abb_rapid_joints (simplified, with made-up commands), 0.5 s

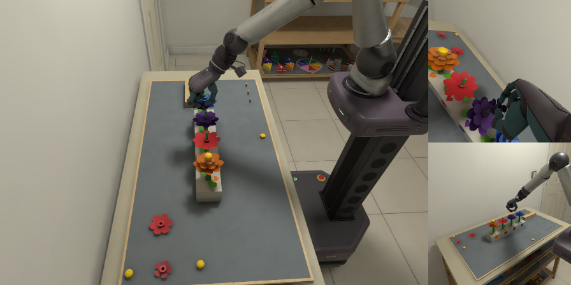R joints -14 35 -21 97 -114 -25 106, 626 39 197, 2 0 -100, 95 32 1, 5, tips 18 32 107, 18 60 108, 6 44 67, -10 41 60, -21 40 54. Torso joints 728. Base. Camera 646 812 819, -6 -69 -72, -100 6 2
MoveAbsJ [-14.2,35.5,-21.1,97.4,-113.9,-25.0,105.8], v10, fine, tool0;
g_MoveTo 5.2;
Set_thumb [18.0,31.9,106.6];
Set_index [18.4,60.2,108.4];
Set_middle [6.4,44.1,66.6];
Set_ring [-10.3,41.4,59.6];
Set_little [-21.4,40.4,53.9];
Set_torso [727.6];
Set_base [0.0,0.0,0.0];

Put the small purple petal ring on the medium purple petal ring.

MoveAbsJ [-11.8,34.4,-16.8,101.1,-108.0,-21.3,97.5], v40, fine, tool0;
g_MoveTo 0.0;
Set_thumb [18.3,34.4,104.6];
Set_index [19.0,56.6,106.8];
Set_middle [6.5,44.1,66.5];
Set_ring [-10.5,41.6,59.9];
Set_little [-20.9,40.4,54.0];
Set_base [-0.1,0.1,0.0];
